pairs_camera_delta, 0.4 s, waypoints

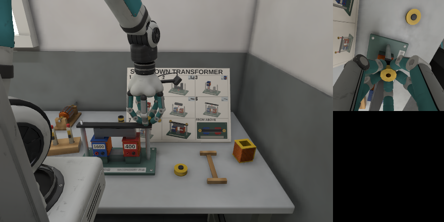R -62 24 677, -1 90 43, -62 34 -71, 23, tips 0 -20 146, 18 -7 146, 12 16 146, -11 15 146, -18 -7 146. Base. Camera 486, 1 -90 -43

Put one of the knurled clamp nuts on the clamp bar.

position x=+0 y=+1 z=+2 rotation rx=+0.1 ry=+0.1 rz=-0.1 grip=-15 thumb thumb_x=+0 thumb_y=+9 thumb_z=-5 index index_x=-11 index_y=+4 index_z=-6 middle middle_x=-8 middle_y=-9 middle_z=-6 ring ring_x=+9 ring_y=-10 ring_z=-7 little little_x=+12 little_y=+3 little_z=-6 | base forward=+0 left=+0 turn_left=+0.0
